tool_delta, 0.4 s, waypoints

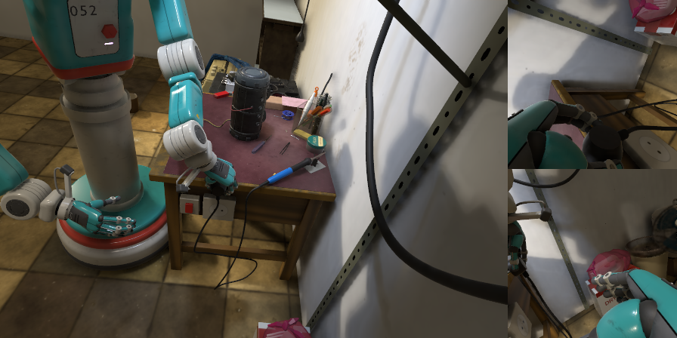R -198 474 392, 73 34 59, 63 0 -78, 63, tips 10 -8 81, 14 69 82, 3 70 83, -8 70 80, -19 69 68. L -13 452 459, -8 93 36, -99 -11 8, 28, tips 10 -9 82, 15 -47 83, 4 -47 83, -6 -29 37, -14 -27 34. Camera 928, 9 64 76, 99 -14 0

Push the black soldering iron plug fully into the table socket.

R500500500 L501500503500500501485t503466487i499515495m500516493r500500500l500500500
